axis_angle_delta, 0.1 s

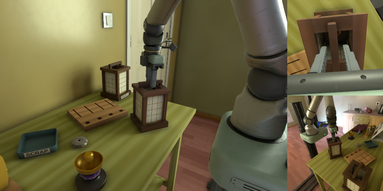R 432 -31 191, 0 0 -100, -81 59 0, 30. Base. Camera 122 605 442, 43 -81 -40, -87 -49 4

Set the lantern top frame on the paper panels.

position: -0.1 0.0 -0.1; rotation: 0.93 0.27 -0.23 0.2; gripper: 4.2
base: 0.0 0.0 0.0
